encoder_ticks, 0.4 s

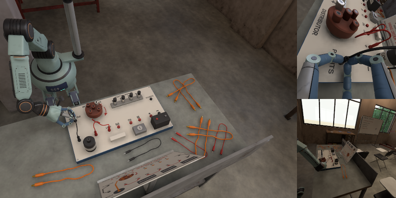R joints 16 21 109 70 64 -51, 485 72 57, 24 77 -58, 97 -25 7, 7, tips 0 -16 133, 8 6 132, -5 6 128. Torso joints 128. Base. Camera 1153 115 1047, -52 32 -79, 40 91 10
2225,2285,3291,2840,2775,1470,7,0,-16,133,8,6,132,-5,6,128,128,0,0,2048

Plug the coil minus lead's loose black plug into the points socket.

2223,2290,3292,2845,2770,1461,0,0,1,119,-7,-9,113,0,-2,126,128,0,0,2048
